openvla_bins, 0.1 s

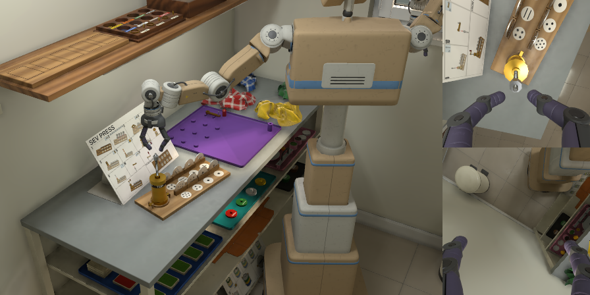R 872 -436 2325, 1 85 53, -100 -1 2, 126, tips 0 -74 146, 0 74 147. L -250 -1 1903, 0 85 53, 97 13 -21, 29, tips 0 23 146, 0 -22 146. Base. Camera 1285, 0 -85 -53

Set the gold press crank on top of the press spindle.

128 128 128 128 128 128 255 128 128 128 128 128 128 128 128 128 128 128 128 61 128 128 128 128 128 128 128 128 128
